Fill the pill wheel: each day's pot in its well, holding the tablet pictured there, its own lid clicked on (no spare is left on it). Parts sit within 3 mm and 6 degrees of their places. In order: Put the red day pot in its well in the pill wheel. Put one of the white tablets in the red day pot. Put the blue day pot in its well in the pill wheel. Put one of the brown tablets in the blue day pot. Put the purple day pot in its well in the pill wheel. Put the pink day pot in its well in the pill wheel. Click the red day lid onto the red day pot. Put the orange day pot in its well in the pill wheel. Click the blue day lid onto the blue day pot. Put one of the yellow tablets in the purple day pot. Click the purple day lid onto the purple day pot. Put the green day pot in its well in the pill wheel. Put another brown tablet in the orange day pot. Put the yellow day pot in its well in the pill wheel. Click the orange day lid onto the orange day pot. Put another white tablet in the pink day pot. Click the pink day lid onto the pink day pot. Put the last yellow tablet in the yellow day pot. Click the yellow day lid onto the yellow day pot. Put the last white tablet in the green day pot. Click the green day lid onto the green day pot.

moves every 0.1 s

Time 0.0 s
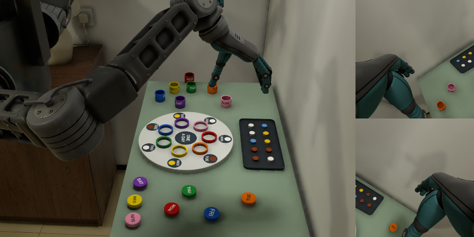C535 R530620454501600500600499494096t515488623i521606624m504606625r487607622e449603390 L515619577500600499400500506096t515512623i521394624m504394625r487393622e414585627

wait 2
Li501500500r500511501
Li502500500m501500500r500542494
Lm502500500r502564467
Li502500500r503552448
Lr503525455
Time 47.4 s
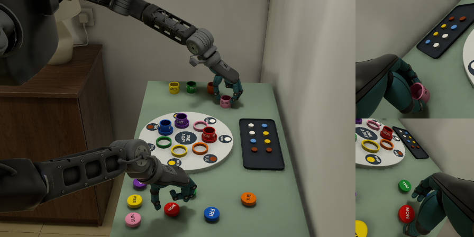C535 R491691432500600500589500545059t514510625i524584625m506584625r490540566e415607357 L538695558500600500405500532035t515479624i524430626m506430625r490460566e442626618

L500499500t500501500i500500499m500505500
L499492500t500496499i500502499m500500499
L498484497t501490498i500503499m500500499r500500498
L491478485500502500500t501491499r500500497
L483478471500504500500t500495500e502494502
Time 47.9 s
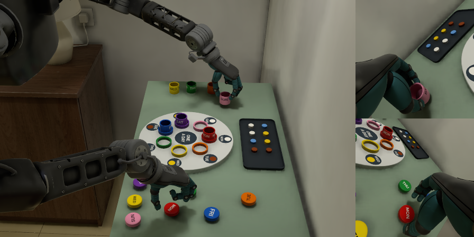C535 R491691432500600500589500545059t514510625i524584625m506584625r490540566e415607357 L536689556500600500405500533033t515478624i524431625m506430625r490460564e442624619

L476484460500505500500m500502500r500500497
L473492456500505500500t500496499r500500497
L472498454500505501500t501494499i499505500m500503500
L472499455500505500500t501493498i499505499r500499498
L473500456499506500500t501493499m500503499
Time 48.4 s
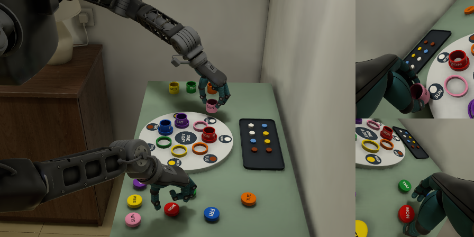C535 R491691432500600500589500545059t514510625i524584625m506584625r490540566e415607357 L522685534500600501409500541032t515479624i524432626m506431625r490459560e444627615

L475502460499506500500t501492499r500499498
L481504469500504501500
L488505479500503500500r500499499
L494504490
Lr500499499
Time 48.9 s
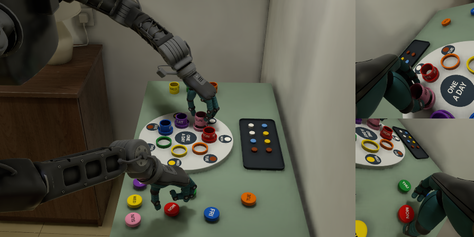C535 R491691432500600499589500545059t514510625i524584625m506584625r490540566e415607357 L514687520500600500412500547032t515479624i524432625m506431625r490458558e445633610

hold
hold
L500502500t502490498i499506499m500504499
L500505500t502485497i499508498m500506498
L500508499t502484497r500500499
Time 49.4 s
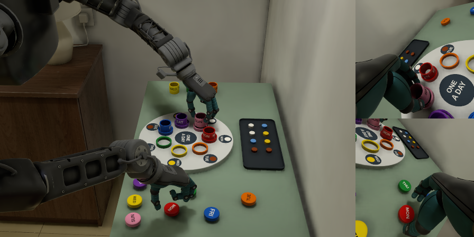C535 R491691432500600500589500545059t514510625i524584625m506584625r490540566e415607357 L514688520500600500412500547031t515478624i524432625m506432625r490457557e445633610

L500509499i499509498m500507498
L500508500
L500506501
Le502497501
hold
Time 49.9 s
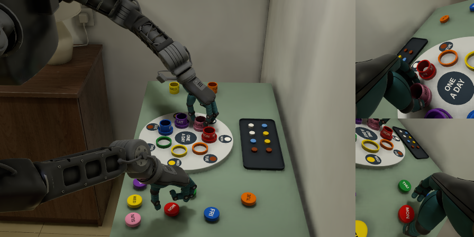C535 R491691432500600500589500545059t514510625i524584625m506584625r490540566e415607357 L514691520500600500412500547031t515478624i524433625m507432625r490457556e445634609

hold
hold
R500507500t501505500i500495500m500495500 Lt501488498i499507499m500505499
R500514500 Lt500496500i500502500m500502500
R499517501i500495500m500495500 Lt500501500i500499500m500499500
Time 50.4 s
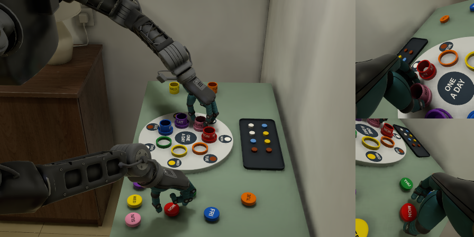C535 R491694432500600500589500545053t515513625i524580626m506581626r490540566e415608358 L514691520500600500412500547032t515479625i524432626m507432626r490457556e445633609

R500515500t500504500i500495500m500495500 L500500501t500503500i500497500m500497500
R500509500t500504500i500495500m500495500 L501494505t500505500i500495500m500495500
Rt500504500i500495500m500495500 L503487512t500514499i500483499m500484499r500501504
Rt500504500i500495500m500495500 L506486528500498500500t500510500i499486500m500487500r500502506
Rt500504500i500494500m500495500 L509491544500497500500t500506500r500502507
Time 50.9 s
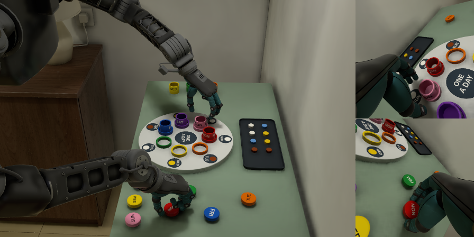C535 R491698432500600500589500545039t515519625i524572626m506573626r490540566e416610359 L515687528500600500411500546059t515491624i524416626m507417625r490459561e444630613

Rt500504500i500494500m500495500 L511495553500496501500i499498500m500498500r500501505
Rt500505500i500494500m500495500 L511498554500496501500t500499500r500500504
Rt500500499i500500499m500494500 L512500554500495500500
R500499500t500503499i500498499m500499499 L511501555500495500500
R500491500t500508499i499496499m500498499r500500498 L512501555500496500500
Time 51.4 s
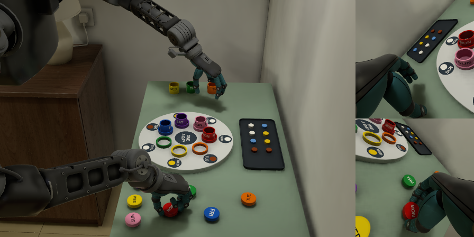C535 R491698432500600500589500545035t515519624i524569625m506569626r490540566e416610359 L521686556500600500408500539059t515490625i523416626m507416625r490459566e435619626

R501481502t500508499m500500499r500500497 L512500555500496500500
R505470510t500506500e505489498 L512501553500496500500
R509465522500499500500t501505499m500498499r500500497 L510502550501496500500
R514470535500498500500 L509504540501496500500
R517482544500498500500r500501498 L506505527500497500500
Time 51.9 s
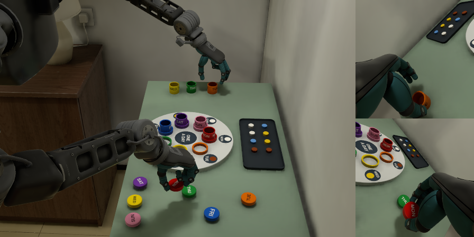C535 R495683442500600500589500547034t515520624i524569626m506569625r490540562e421608359 L527687581500600500405500532059t515490625i523416626m507416625r490459566e429610631

R519491550500498500500 L502504514
R520496552500498500500
R520499551 L500500500
R520500551500499499500e538518535
R520501551500498499500t501506499r500500499e537514537
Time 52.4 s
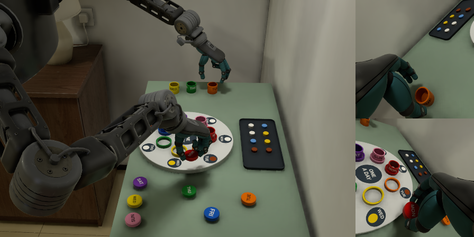C535 R506682469500600500587500549034t515520624i524569626m506569625r490541561e441619375 L527687583500600500405500531059t515490625i523416626m507416625r490459566e429610631

R520500551500498500500
R519500551
R519500551501499500500t500507499i500496499 L500500500
R519501550501498499500
R518502546500498499500r500500499e522504543
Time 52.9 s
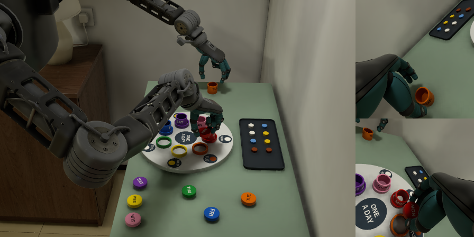C535 R516682496500600500586500552034t515520624i524569625m506569625r490541560e457626397 L527687583500600500405500531059t515490625i523416626m507416625r490459566e429610631

R513504536e516502534
R509506523500499500500
R504504510
R501501503
hold
hold
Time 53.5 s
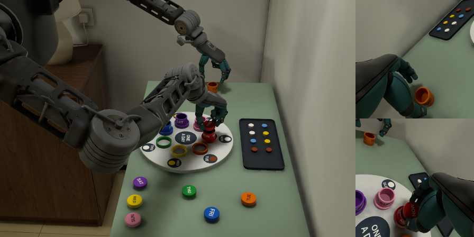C535 R519684504500600500585500553034t515520624i524569625m506569625r490541559e462627408 L527687583500600500405500532059t515490625i523416626m507416625r490459566e429610631

R501501500t502514497i499492498m500494498
R502501500t503525494i498487497m499489497
R502502501t504533490i498483495m499485495r500501499
R501503501i498482495r500501498
R500506500t504533489i497481494m500485494
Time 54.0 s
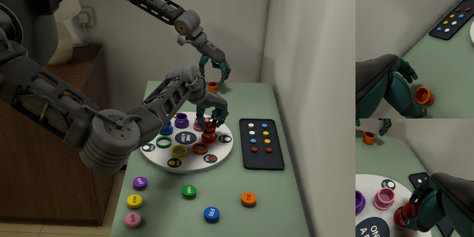C535 R520685505500600500585500553031t515522624i525568625m506568625r490542558e462627409 L527687583500600500405500531059t515490625i523416626m507416625r490459566e429610631

R499508499r500501498
R499511499i497482494
R499512500
R498514499
R497516498
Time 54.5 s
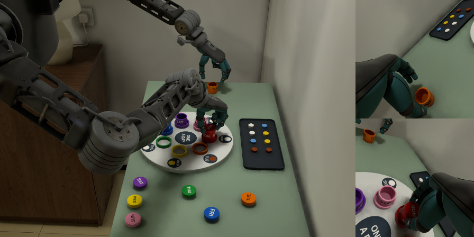C535 R520687505500600500585499553031t515521624i524567625m506567624r490543556e461628409 L527687583500600500405500532059t515490625i523416626m507416625r490459566e429610631

R497516498
R497514498t503535489i498484496
R497508498
R498503499
R498502499
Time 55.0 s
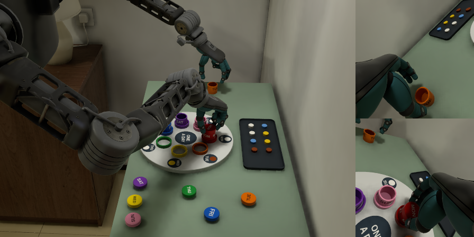C535 R520687505500600500585500553031t515521624i525567625m506567624r490543556e461629409 L527688583500600500405500531059t515490625i523416626m507416625r490459566e429610631

hold
hold
hold
R499502499t503526493i497487496m499489496 L499508500t500495500i500504500m500505500
Rt501509499i499496499m500496499 L499516500
R499501499t500499500i500501500m500501500 L499519500i500505500m500505500
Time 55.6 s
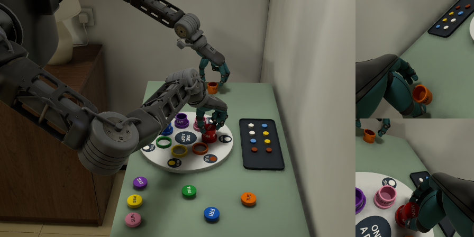C535 R520687505500600500585500553033t515520625i524568625m506567625r490543556e461628409 L527692583500600500405500532052t515486625i523419626m507420625r490459566e429611631

R499499499t500497500i501503500m500503500 L500516500t500496500i500505500m500505500
R499493496t500495500i500505500m500505500 L500510500t500496500i500505500m500505500
R500487489t500486500i500518500m500517500r500498504 Lt500496500i500505500m500505500
R500487474500501500500t500490500i499515500m500515500r500497506e496489476 Lt500496500i500505500m500505500
R499490460500502500500t500494500i499510500m500510500r500497507e490489466 Lt500496500i500506500m500505500
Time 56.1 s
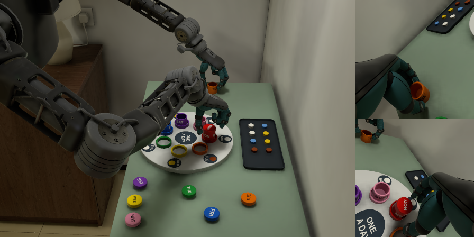C535 R519683497500600500585500552061t514508625i524584626m506584625r490540561e460626404 L527695583500600500405500531039t515481625i523427626m507427625r490459566e430613630

R498495450500503500500t501500500r500499506e484490460 Lt500496500i500506500m500505500
R498497448500504500500e480491460 Lt500496500i500506500m500505500
R498500448500504500500e478490462 Lt500499500i500503500m500505500
R498500448500503500500t500501500 L500499500m500501500
R498500447500503501500r500500501 L500490500t500493499i500503499m500501499r500500499
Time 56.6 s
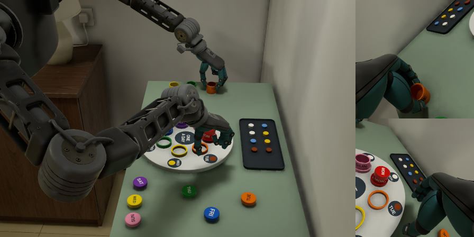C535 R518682470500600500588500547061t515509625i524585626m506584625r490540565e450621384 L527694583500600500405500532034t515480625i523431626m507432626r490459566e430613630

R498500447500503501500 L500479499t501490498i500504499m500502499r500500497
R498500448500503500500 L500464496500501500500
R498501448500503500500 L498456489500503500500i499505499m499504499r500500497
R499502447500503500500 L496461473500504500500r500500497
R499505448500503500500e476484478 L493475458500504500500e509500497
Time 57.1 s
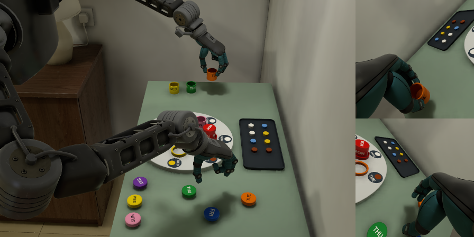C535 R517682445500600500591500542061t515509625i524585626m506585625r490540566e435614369 L526678578500600500406500535032t515478624i524431626m506432625r490459562e428607632

R498511451499503500500 L492488446500504500500m500504499r500500497e515510492
R499517457500503500500 L491496444500504500500e518518487
R499521474500503500500 L491499444500504500500e520521484
R499521489 L491500444500504500500r500499498
R500513499500501500500 L491500444500504500500
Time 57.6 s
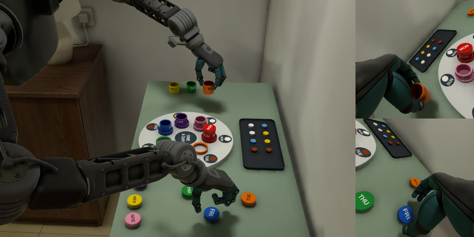C535 R517690428500600500593500538061t515509625i524585626m506584625r490540566e428612364 L521675549500600500409500541032t515478624i523432626m506432625r490459559e438616626

R500505500 L491500444500503500500
L491499444499503500500
L491499444499504500500
L491500445500504500500
L491501444500504500500e524517464
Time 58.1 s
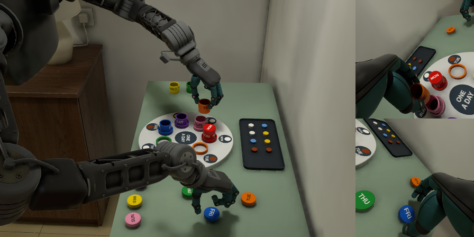C535 R517692428500600500593500537061t515509625i524585626m506584625r490540566e428612364 L516675517500600500412500548032t515478624i523432626m506432625r490458557e449628610

L491500443500504500500e523515462
L491502445500504500500e521515461
L492513451499504500500e514516463
L493524460499504500500
L495528476500503500500
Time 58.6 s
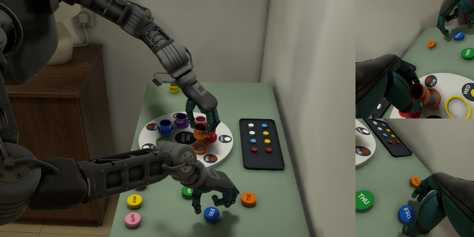C535 R517691428500600500593500537061t515509625i524585626m506585625r490540566e428612364 L512682492499600500416500554032t515478624i523432626m506432625r490458557e458636591

L498525491
L500515499
hold
hold
hold
L501502501t500490498i500506498m500504498r500499500
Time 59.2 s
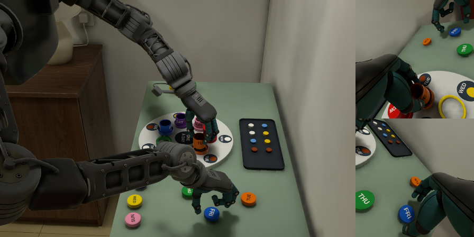C535 R517691428500600500593500537061t515509625i524585626m506584625r490540566e428612364 L512687491500600500416500554032t515478624i523432626m506432625r490458557e457639589

L502505501t500485497i499509498m500507498
L501508501500501500500t500484497r500499499
L500509500
L500508500
L500506500
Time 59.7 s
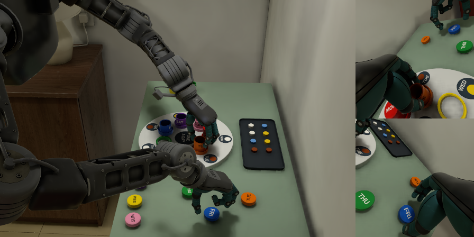C535 R517691428500600500593500537061t515509625i524585626m506584625r490540566e428612364 L512690491500600500417500555031t514478624i524432626m506432625r490457557e456640589

L500504500
hold
hold
hold
R500507500t500504500i500496500m500495500 Lt501492499i499504499m500504499
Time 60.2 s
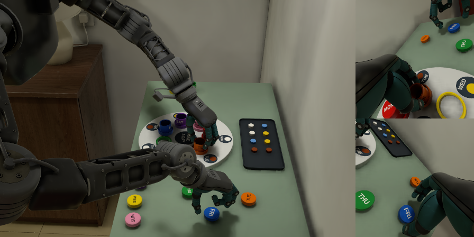C535 R517692428500600500593500537060t515509625i524585626m506584625r490540566e428612364 L512691491500600500417500555031t514478624i524432626m506432625r490457556e456640589

R500514500 Lt500501500i500501500m500501500
R499516501i500496500m500495500 Lt500502500i500498500m500498500
R500514501t500504500i500495500m500495500 L500498500t500504500i500496500m500495500
R500509500t500504500i500495500m500495500 L501489501t500507500i500490500m500489500r500501502
Rt500504500i500495500m500495500 L505479503t501506500r500501505
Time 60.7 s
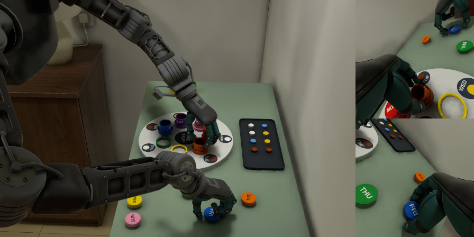C535 R516698428500600500593500537046t515515625i524577626m506576625r490540566e429615365 L513688491500600500417500555044t514484625i524425626m506425626r490458557e456640589

Rt500504500i500494500m500495500 L521475509500503500500t501502500i500495500m500495500r500502506
Rt500504500i500494500m500495500 L537477515500507500500r500502506
Rt500504500i500494500m500495500 L549484520500509500500r500501505e517477505
Rt500505500i500494500m500495500 L553492522500509500500t500499500
Rt499501500i500493500m500495500 L555497523500508500500
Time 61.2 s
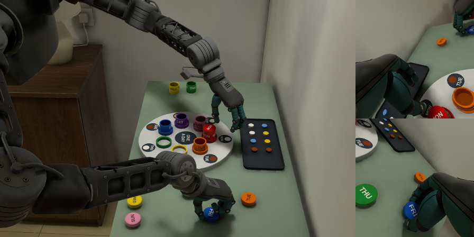C535 R517698428500600500593500537035t515519625i524569626m506569625r490540566e429615365 L534680500500600500424500565048t515484625i524422626m506422626r490460566e463630591

R500498500t500503499i500498499m500499499 L555500523500508500500
R500490500t500508499i499497499m500499499r500501498 L555502523500509500500
R499480502r500500497 L553506523500509499500
R496470511500498500500t501509499m500498500 L548515520500509499500
R492466522500497501500t501507499i500496499m500497500r500500497 L541525517501508500500
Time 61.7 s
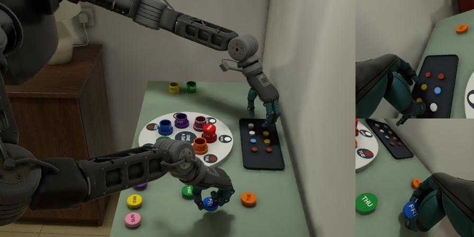C535 R515689431500600500592500539034t515521625i524569626m506570625r490540563e428613364 L561684511499600499436500576047t515484625i524422626m506422626r490460566e471625581

R487472536500496500500 L526529511501507500500
R484482545500496500500i500495499r500500497 L511528506501505499500
R480492552500496500500e516509512 L501519503501503499500
R480497554500496501500m500497499r500501498e519512516
R481499553500495500500e520515519
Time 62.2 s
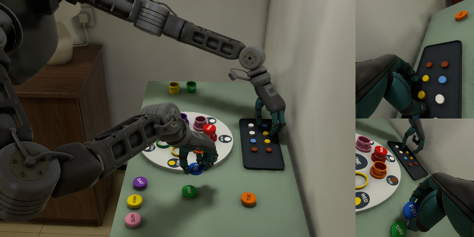C535 R506682455500600500589500545034t515520625i524569626m506569626r490541560e434615368 L566693513500600500441500580047t515484625i524422626m506422626r490460566e474625569

R481500553500495500500e520518522
R480501553500496500500e520519525
R480500553500496500500e521518528 L500500501
R480500553500496500500
R480500552500495500500
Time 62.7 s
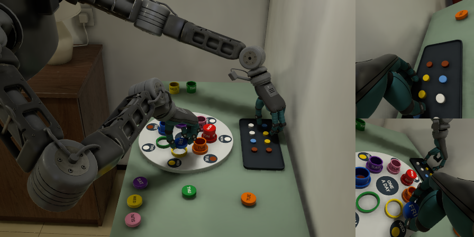C535 R496682483500600500585500552034t515520625i524569626m506569626r490541559e445625382 L566693513500600500440500580047t515484625i524422626m506422626r490460566e474625570

R481500552501495500500
R481500552501496500500e518516538
R481501552500496500500e518514541
R482502549500496500500e515513541 L500500500
R485504539500496500500e509511533
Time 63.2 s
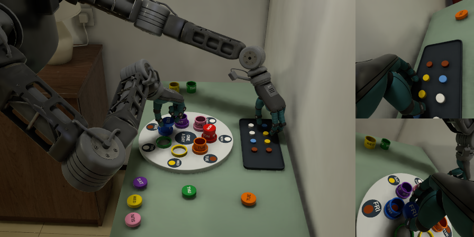C535 R487683509500600500581500558034t515520625i524569626m506569626r490541559e454633402 L566693513500600500440500580047t515484625i524422626m506422626r490460566e474626570

R490506526e505507523
R495504512500499500500
hold
hold
hold
R500500500
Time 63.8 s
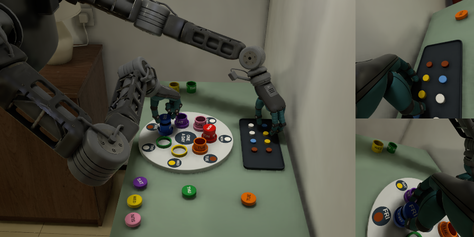C535 R485684514500600500580500560034t515520625i524569626m506569626r490541559e456635408 L566693513500600500440500580047t515484625i524422626m506422626r490460566e474625569

R500501500t502514497i498493498m500494497
R501503500t503525494i498487497m499489496
R501506500t504534489i497482495m499485494r500501498
R500507500
R500509500t503534488i498481494m500484494r500501498
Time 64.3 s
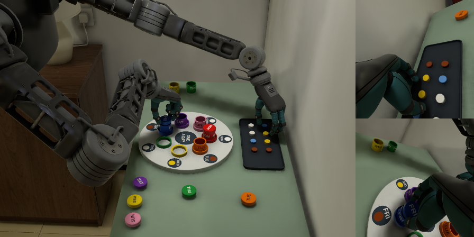C535 R485686514500600500580500560031t516522625i524569626m506568625r490542558e455636408 L566693513500600500440500580047t515484625i524422626m506422626r490460566e474625570

R499511500i498481494r500501498
R499512500
R498515499
R497516498
R497515498
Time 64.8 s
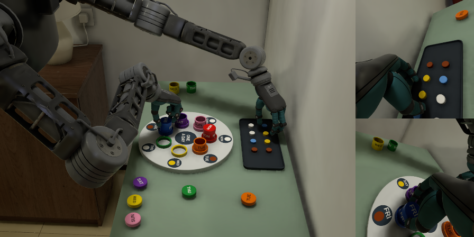C535 R485688514501600501580499560031t516520624i524567625m506566624r490543556e454637408 L566693513500600500440500580047t515484625i524422626m506422626r490460566e474625569

R497512498
R498505499
R498502499
R498502499
hold
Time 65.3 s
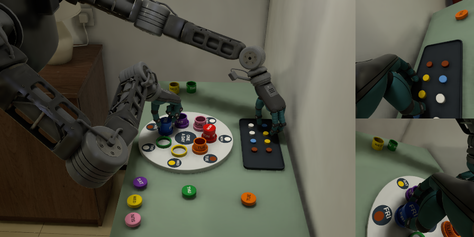C535 R485688514500600500580500560031t516521624i524567625m506567624r490543556e454637408 L566693513500600500440500580047t515484625i524422626m506422626r490460566e474626570

hold
hold
R499502500t501520495i498490497m500492497 L500504500t500495500i500506500m500506500
R499501500t500502500i500499500m500499500 L500507500
R499500500t500498500i500502500m500502500 L499510499t500495500i500506500m500506500
R499498499t500496500i500504500m500504500 L499511499t500495500i500507500m500506500
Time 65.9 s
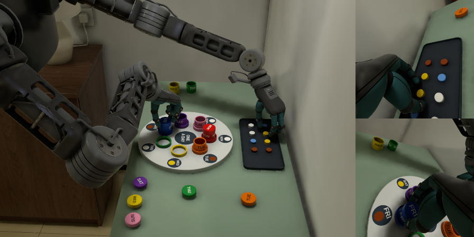C535 R485687514500600500580500560035t515518624i524569625m506568625r490543556e454637408 L566696513500600500440500580036t515479625i524429626m506428626r490460566e474626568

R498491496t500493500i500510500m500510500r500499502 L499510500t500495500i500506500m500506500
R498483490500499500500t500487499i500517499m500517500r500499505 L500507500t500495500i500507500m500506500
R494482474500496500500t500492500i500513500m500513501r500499505e498486471 L501504500t500495500i500507500m500506500
R489486456500493500500t500496500i499506500r500499505e489481453 Lt500495500i500507500m500506500
R485492445500492500500t500501500r500499505e479478444 Lt500495500i500507500m500506500
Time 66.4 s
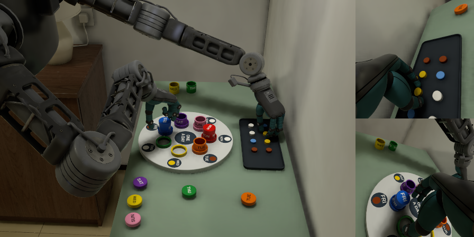C535 R481680501500600500576500565062t515508624i524585625m506584625r490542562e453632397 L566698513500600500440500580019t515472625i524439626m506438626r490460566e473627566

R484496444500492501500r500499504 Lt500495499i500507499m500506499
R484499445500491501500r500499503 Lt500495499i500507499m500506499
R485501444500491500500 Lt500495500i500507500m500506500
R484503443500491500500 Lt500501500i500501500m500505500
R484505444500491501500 Lt500498499i499502499m500500499
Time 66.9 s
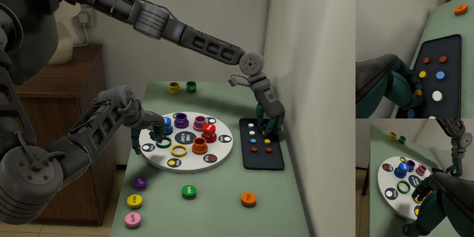C535 R473680472501600500565499576060t515509624i523584625m506585626r490540566e434618369 L566698513500600500440500580010t515470625i524445626m506445626r490460566e473627566

R485513448500492501500 Lt501495498m500500498r500500498
R488521455500492500500 Lm500499499r500500497
R492526472499493500500
R497525488499495500500 Lm500501500r500500498
R499516499
